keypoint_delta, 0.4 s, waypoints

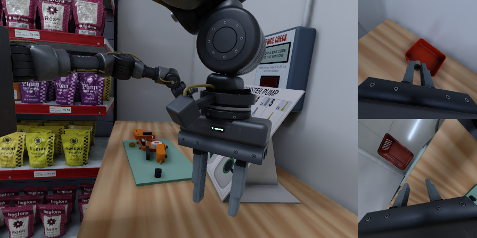R 63 165 272, 0 100 0, -86 0 50, 42. L 129 211 1124, 56 72 41, 58 0 -81, 17. Base. Camera 281, 1 19 98, 100 -7 0

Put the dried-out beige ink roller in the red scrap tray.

R500500500 L501501500497499504503499497 B545500500
